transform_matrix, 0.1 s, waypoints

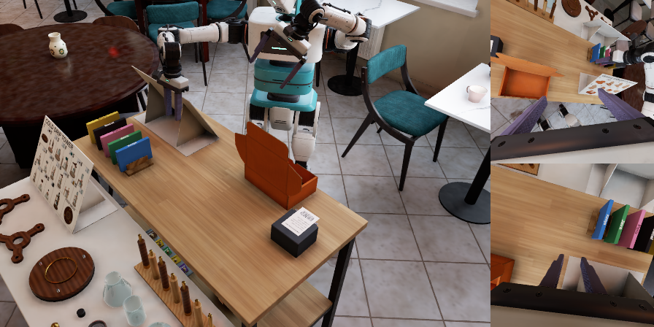R 543 -373 1037, 9 -5 -99, -48 -87 0, 42. L 528 -8 1255, 0 -50 -87, -26 -84 48, 128. Base. Camera 1836 178 1943, -75 -15 -64, -20 98 1
right matrix: 0.870 -0.485 0.090 0.543 -0.482 -0.875 -0.055 -0.373 0.106 0.004 -0.994 1.037; gripper: 0.042
left matrix: 0.965 -0.262 -0.002 0.528 -0.228 -0.837 -0.498 -0.008 0.129 0.481 -0.867 1.255; gripper: 0.128
base: 0.000 0.000 0.000

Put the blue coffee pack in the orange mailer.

right matrix: 0.879 -0.468 0.089 0.551 -0.464 -0.884 -0.058 -0.410 0.106 0.009 -0.994 1.038
left matrix: 0.965 -0.263 0.004 0.529 -0.226 -0.837 -0.498 -0.007 0.134 0.479 -0.867 1.255
